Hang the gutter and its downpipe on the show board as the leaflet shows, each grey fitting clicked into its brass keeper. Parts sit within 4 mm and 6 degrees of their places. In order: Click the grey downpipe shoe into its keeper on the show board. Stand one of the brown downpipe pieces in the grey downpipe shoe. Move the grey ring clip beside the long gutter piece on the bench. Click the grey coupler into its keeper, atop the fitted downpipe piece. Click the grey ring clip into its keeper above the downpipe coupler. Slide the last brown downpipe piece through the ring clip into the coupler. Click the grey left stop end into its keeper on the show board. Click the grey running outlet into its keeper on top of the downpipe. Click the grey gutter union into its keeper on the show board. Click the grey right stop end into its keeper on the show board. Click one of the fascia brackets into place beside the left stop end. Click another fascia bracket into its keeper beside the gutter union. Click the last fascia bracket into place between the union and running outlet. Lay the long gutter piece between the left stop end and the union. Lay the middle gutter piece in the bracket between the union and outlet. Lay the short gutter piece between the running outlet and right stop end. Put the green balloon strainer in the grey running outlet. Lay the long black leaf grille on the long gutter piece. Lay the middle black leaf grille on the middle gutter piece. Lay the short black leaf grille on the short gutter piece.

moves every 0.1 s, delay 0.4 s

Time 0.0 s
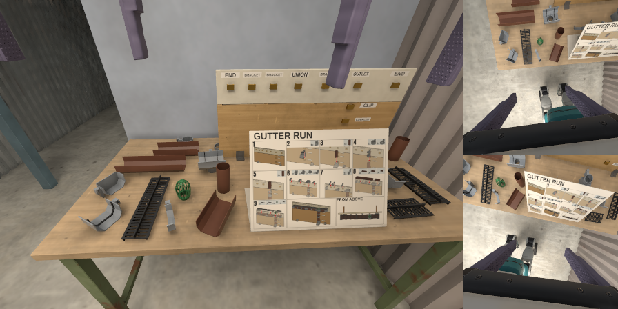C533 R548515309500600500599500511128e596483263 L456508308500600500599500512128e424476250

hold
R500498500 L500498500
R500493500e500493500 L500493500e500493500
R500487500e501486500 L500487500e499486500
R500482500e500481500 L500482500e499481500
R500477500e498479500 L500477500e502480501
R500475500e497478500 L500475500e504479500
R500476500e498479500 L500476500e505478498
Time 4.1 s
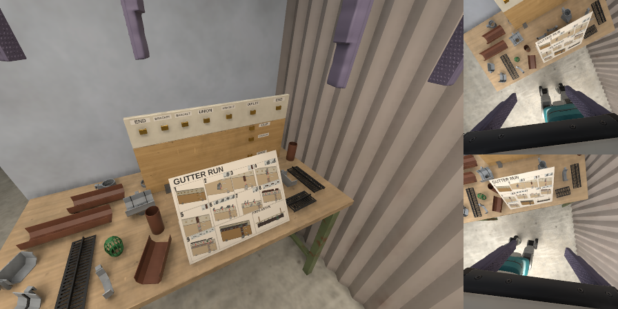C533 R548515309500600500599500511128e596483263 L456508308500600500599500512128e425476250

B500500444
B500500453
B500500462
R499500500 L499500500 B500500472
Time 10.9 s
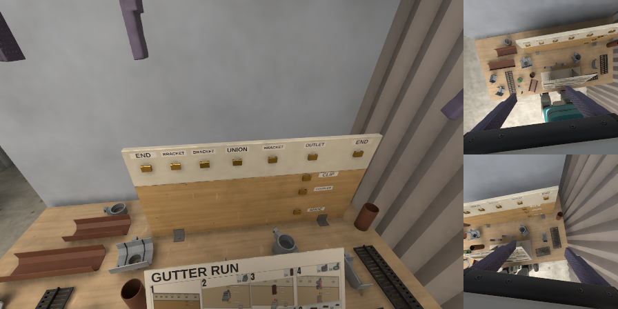C533 R599531313492596526598513484128e626500231 L456508308500600500599500512128e424476250

R498526495498503506500
R495525497498502506500e508525499
R491524499499501506500e508528503
R486523502499500506500e507528506
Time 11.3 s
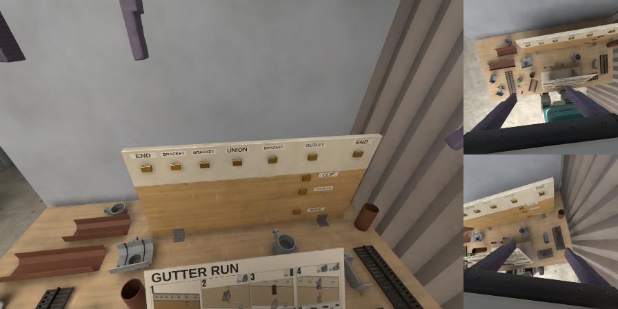C533 R605543311484594529596522482128e633513225 L456508308500600500599500512128e424476250

R483521504499498505500e505524511
R479519504499497504500e504523513
R476517505500497503500e503521514
R473515506500496503500e502518517
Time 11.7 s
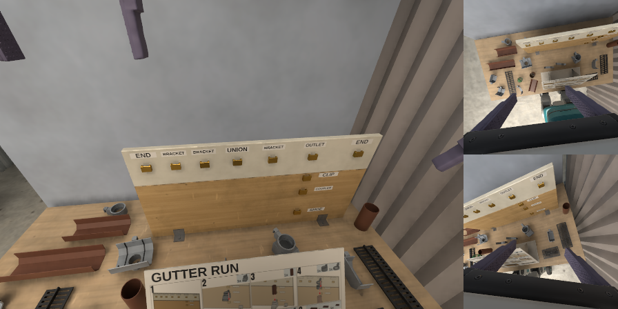C533 R602556309475593528592532477128e636525224 L456508308500600500599500512128e424476250

R472512506500495502500e501513519
R471510505500494500500e500509520
R471508504501494499500e499507520
R472507504501494498500e498505520
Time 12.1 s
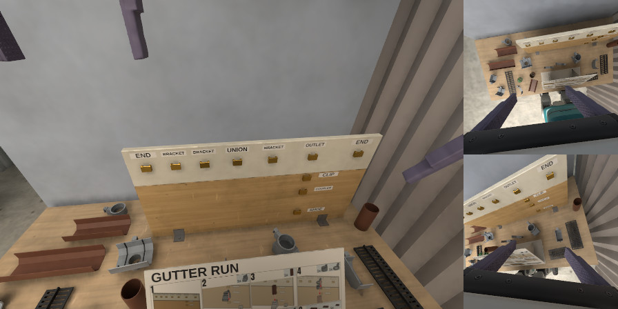C533 R593564311468591527591538480128e638535229 L456508308500600500599500512128e424476250

R474505503502493497500e497503520
R475504502502493497500e496501520
R477503502502494496500e496494517 Le498499500
R479502501502495495500e495490515
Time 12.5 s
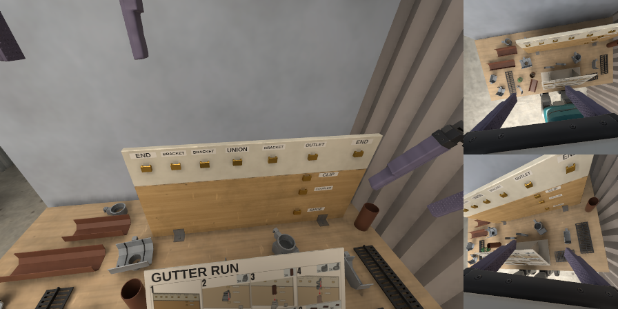C533 R581569314465591524592538488128e638540238 L456507308500600500599500512128e424476250

R480501500503495493500e494487516
R482501499503495493500e494487515
R487501499503496494500e494488512
R491500500503497494500e494486510
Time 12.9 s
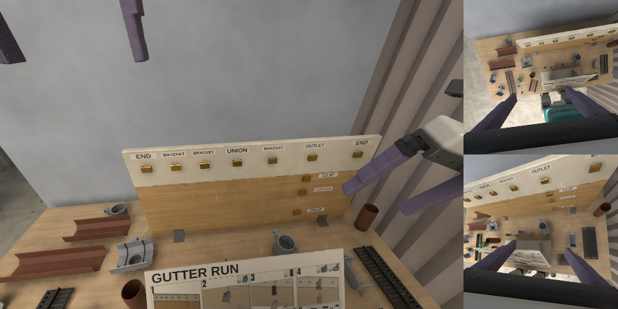C533 R570572314467592523594534498128e636541247 L456508308500600500599500512128e424476250

R492500499503497493500e495486509
R494500499503498494500e494485507
R496500499502498494500e497487504
R498500499502498494500e496487504
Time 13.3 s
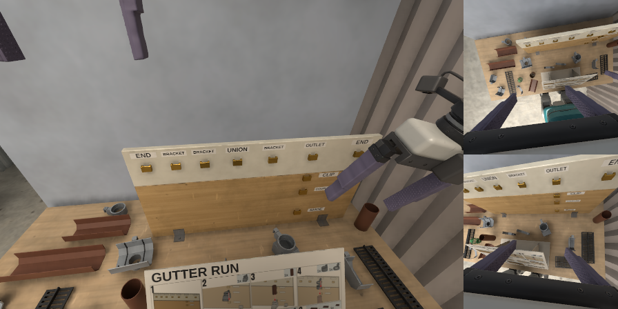C533 R563571314475594525597524506128e634535253 L456508308500600500599500512128e424476250

R500500500502499494500
R501499500502500495500e497489501
R501499500502500496500
R501499499502500496500e498490499
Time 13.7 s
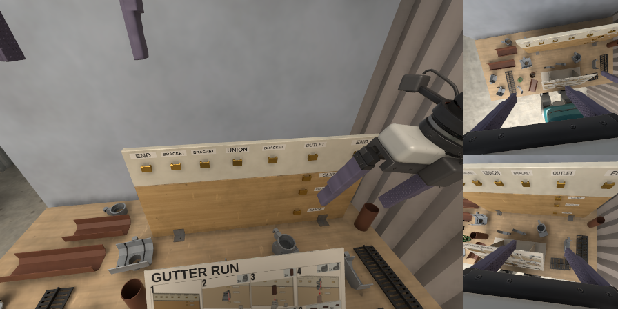C533 R560571314484594529599514510128e632528256 L456508308500600500599500512128e424476250

R501500499502500497500
R501499500502500497500e500493498
R502500500e499494498
R501500500500500499500
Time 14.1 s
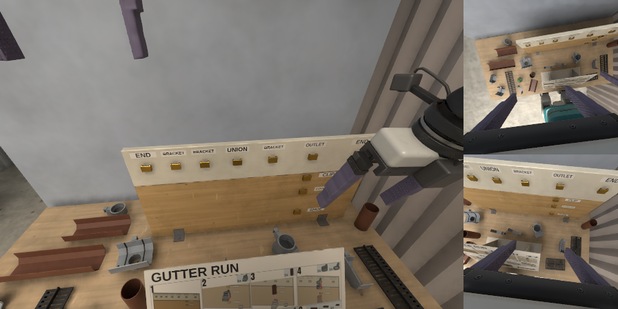C533 R560571314491594532599506511128e630523257 L456507308500600500599500512128e424476250

R501500500500500499500
hold
hold
R497511505499497499460 L495511498502500500500
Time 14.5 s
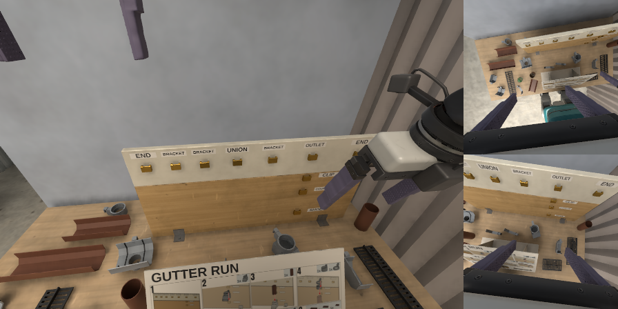C533 R561571314495594534599501511128e630520257 L456508308500600500599500512128e424476250

R494525511497495498460 L488523496504500500500
R490538516496493498460 L480534495505500500500
R489547520495491498500e488500523 L476543494506500501500e452514483
R489552522495489498465e484500527 L475547492507500501500e446523487
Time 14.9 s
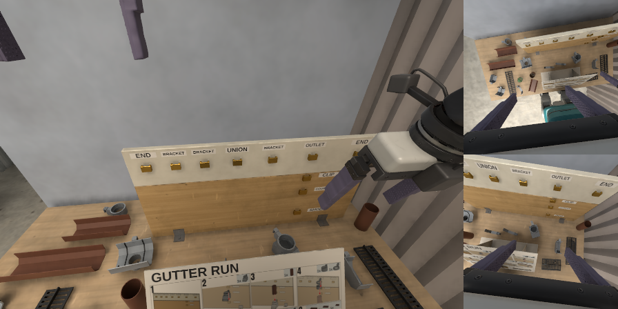C533 R561571314496594534599500511128e629520257 L456508308500600500599500512128e424476250

R488553523495489498500 L474548492508500501500e449527486
R487554523494489498500 L473549492508500501500e453532487
R488554523494489498500 L473549491507501501500e455538489
R488553523495489499500 L474549492507501501500e460540488
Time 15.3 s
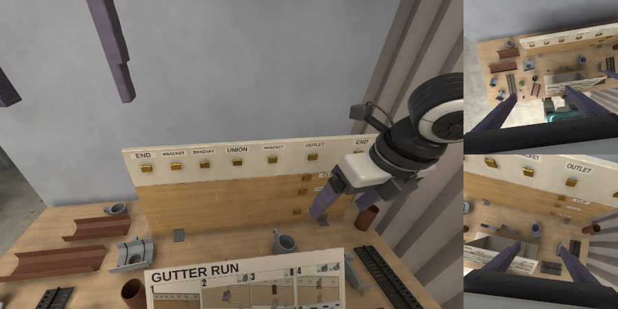C533 R557587320496596527598498522094e625520265 L448522306499600508599500512128e407479243

R488553522496489499500 L474548492507500501500e466538483
R490550519496490500500 L477543492506500501500e472534481
R492545516497493500500 L480538493505500500500e477534485
R494537512499496500500 L484531494504500500500e481533489
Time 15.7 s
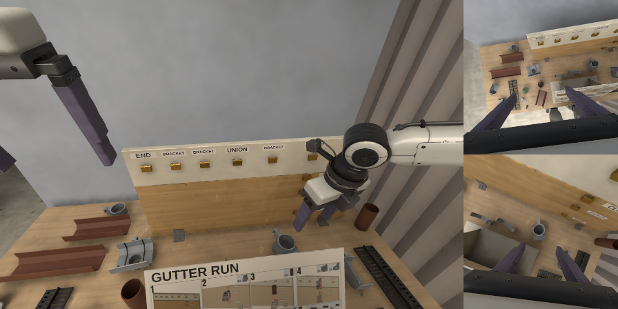C533 R552610330496598517592497538081e615522280 L436544303498598520599500512128e386493237

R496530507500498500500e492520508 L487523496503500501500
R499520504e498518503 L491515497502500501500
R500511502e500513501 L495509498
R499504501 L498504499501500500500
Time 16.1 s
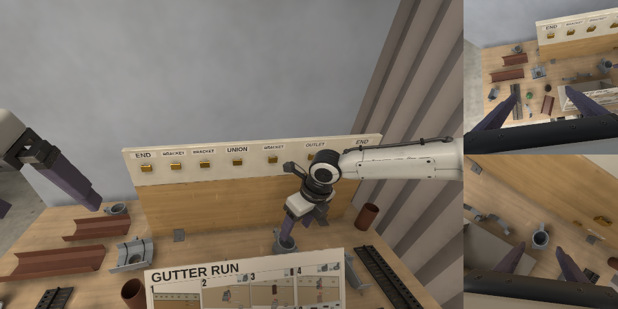C533 R547632339495599509586500551081e604532291 L426563299497595530599500512128e373510230

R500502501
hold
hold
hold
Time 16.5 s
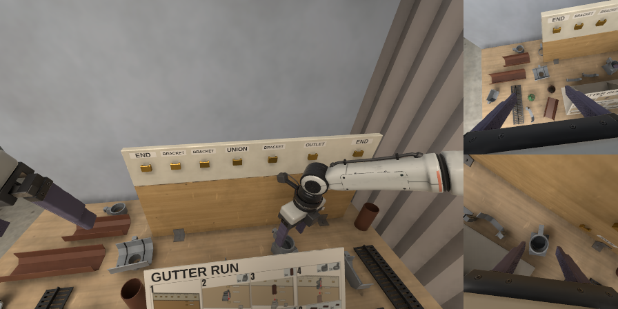C533 R546642341495599509585500553081e602539294 L422570298496594534599500511128e368518226

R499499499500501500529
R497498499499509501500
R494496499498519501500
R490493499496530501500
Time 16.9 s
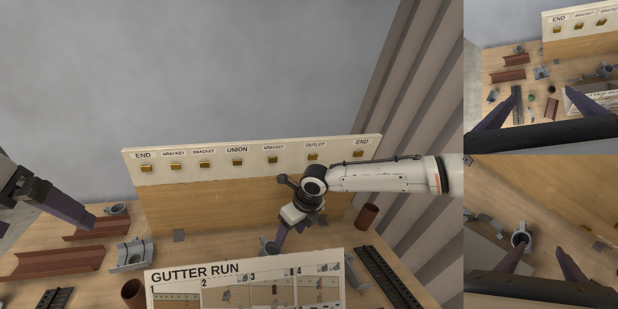C533 R546642341495599509585500552081e602539294 L422571298496594534599500511128e368518226

R487491498496538501500
R486491498496541501500e487495507
R486491497496542501500e486492507
R486492498496543501500e487493506
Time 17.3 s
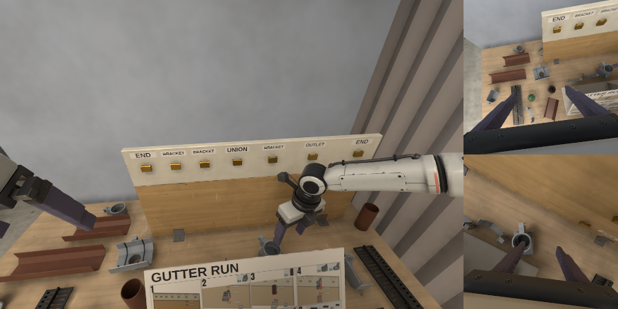C533 R545641340495600508592501540091e601539294 L422571298496594534599500511128e368518226

R486495498497542500500
R487499498497539500500
R489504498498534500500
R492510499498525499500
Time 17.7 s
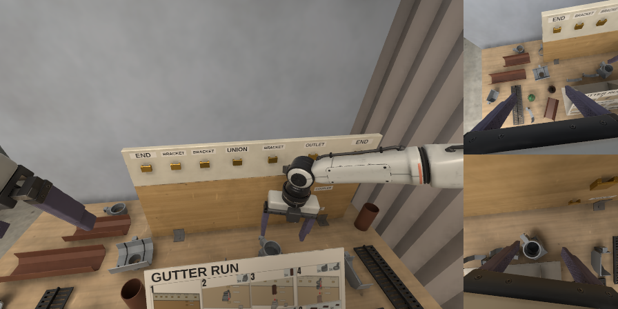C533 R539638339498600504598503480110e596537297 L422571298496594534599500511128e368518226

R494514499499517499500
R497513500500509500500e495505502
R500509499e498503501
R501504500e500501500
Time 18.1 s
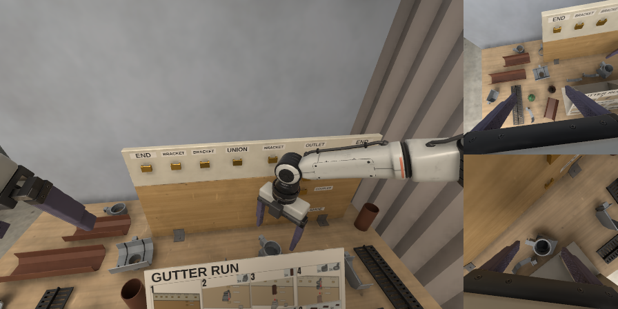C533 R533637339499600501570501428110e590537300 L422571298496594534599500511128e368518226

R500502500e498500501
hold
hold
hold
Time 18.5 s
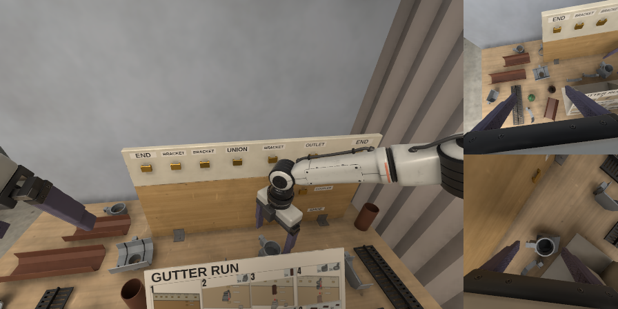C533 R532642338500600500557500418110e587540301 L422571298496594534599500511128e368518226

R498510499
R497520499
R498523499
R499520500
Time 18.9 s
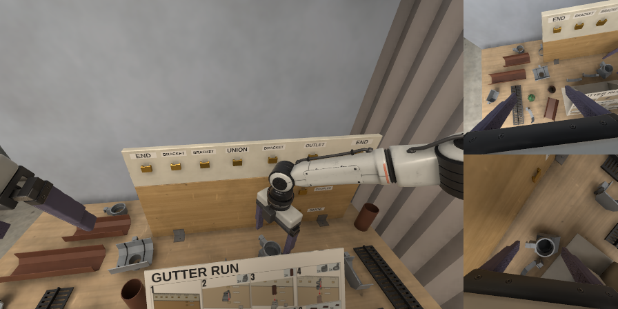C533 R532643338500600500558500418110e587540301 L422571298496594534599500511128e368518226

R500514499
R500508500500500501460
R500504501500500501460
R500502500500500500460
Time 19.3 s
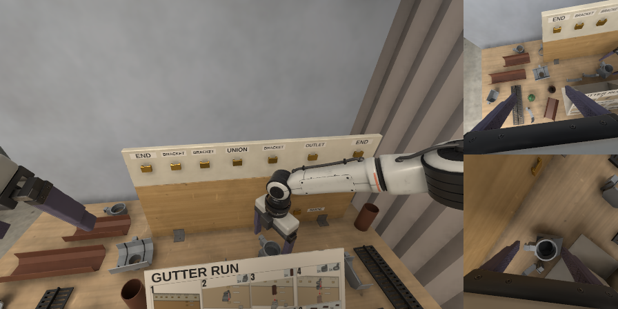C533 R531651338500600500558500418110e585544302 L422571298496594534599500511128e368518226

R500500500500500500460
R500500500500500500490
R500500500500500500490
R500500499500500500490
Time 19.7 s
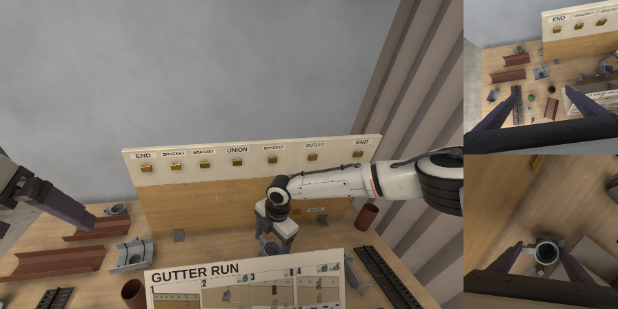C533 R531654338499600500558500418087e584547302 L422571298496594534599500511128e368518226

hold
R500500500
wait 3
R500491500
R500482500500499500500
R500482500500496500500e503487500
R501489499500491500500
R501495500500481499500
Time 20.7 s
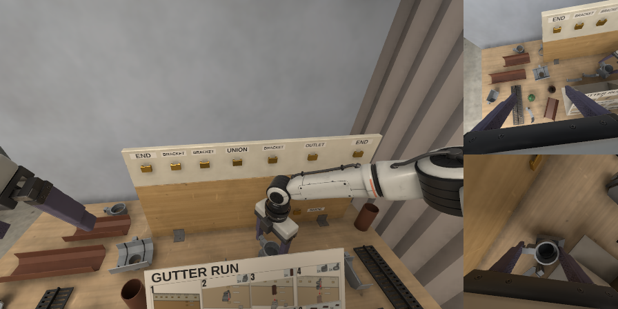C533 R531654338499600500558500418087e584547302 L422571298496594534599500511128e368518226

R502498500500473499500
R501500499500472500500
R501501499500476500500
R501501499500484500500e499499501
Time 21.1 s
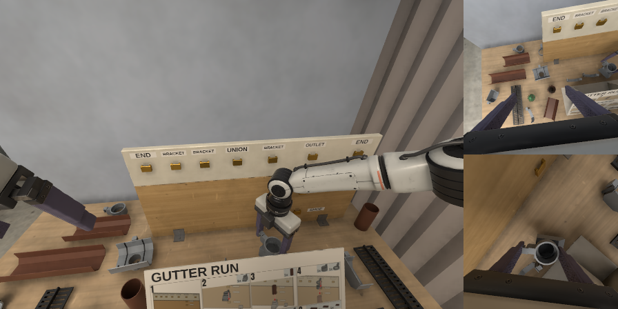C533 R531648338499600500563500423087e586542302 L422571298496594534599500511128e368518226

R501500500500491500500
R500500500500496500500
hold
R500499500500499500500
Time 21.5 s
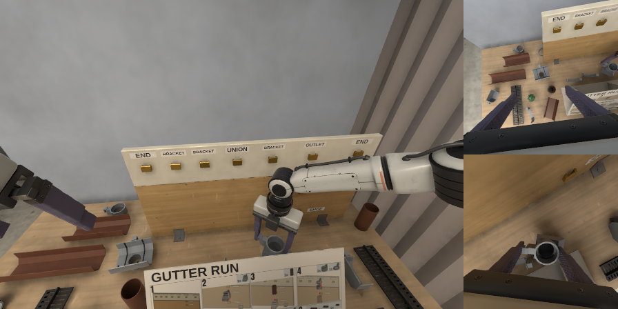C533 R532648337500600500588500453087e587543301 L422571298496594534599500511128e368518226

R500499500
hold
hold
R499507500
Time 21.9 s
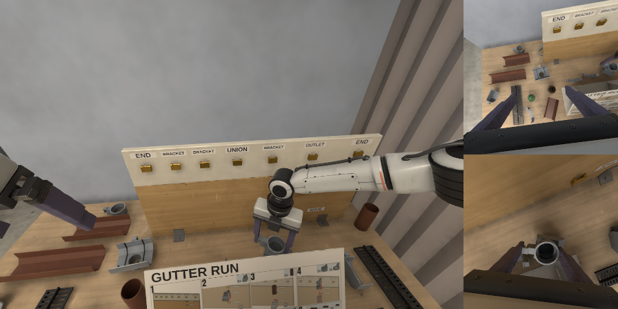C533 R532648337500600500592500461087e586543301 L422571298496594534599500511128e368518226

R499513500499501500500
R500513500
R500509500
R500506500
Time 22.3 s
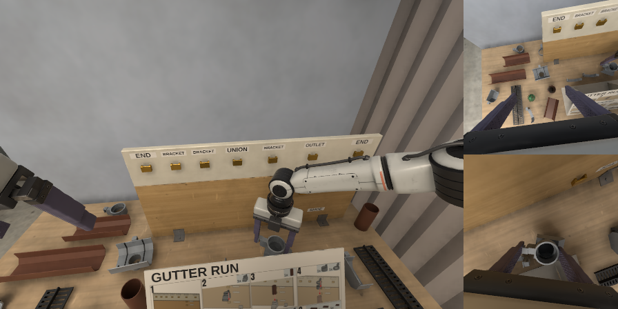C533 R532648337500600500592500461087e586543301 L422571298496594534599500511128e368518226

R501504501
R501503500
R500502500
hold
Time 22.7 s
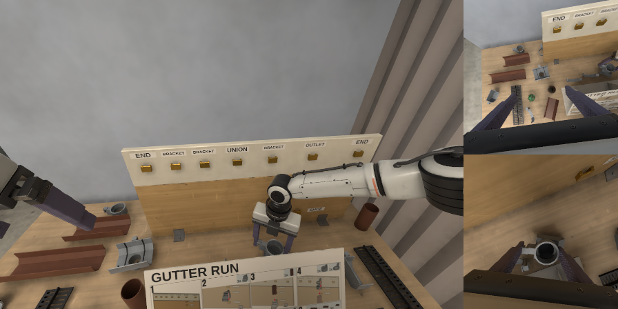C533 R532653337500600499592500461087e585546302 L422571298496594534599500511128e368518226

hold
R500505500500500500514
R500506500
hold
hold
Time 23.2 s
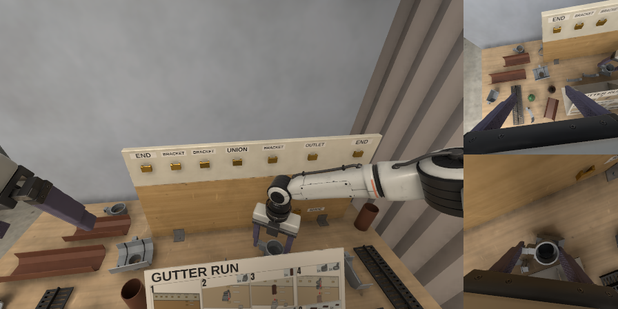C533 R532654338500600499592500461087e585547302 L422571298496594534599500511128e368518226

hold
hold
R500500500
hold
